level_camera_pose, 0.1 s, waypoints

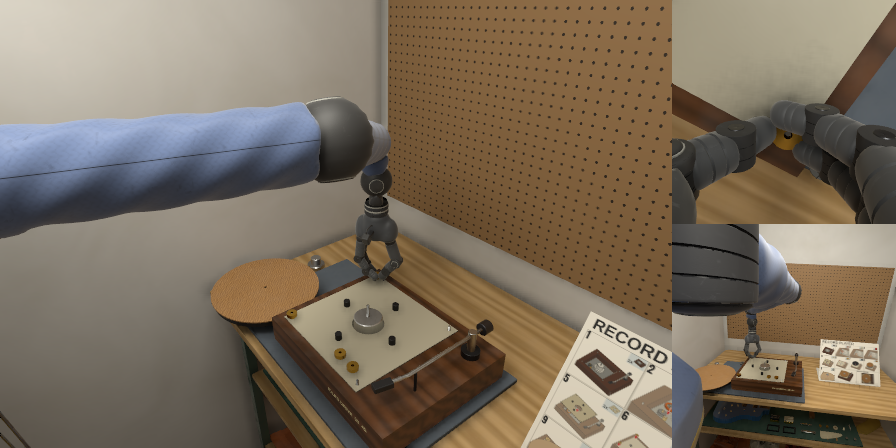R 76 683 1012, 0 100 0, -89 0 46, 3, tips 0 -17 175, 15 0 173, -15 18 179. Base. Camera 796, -2 47 88, 100 5 0
R519671503500600500411500546003t500500500i500500500m500500500 B500500500

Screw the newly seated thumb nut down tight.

R519671504500600501416500554000t500521490i500505502m500472487 B500500501
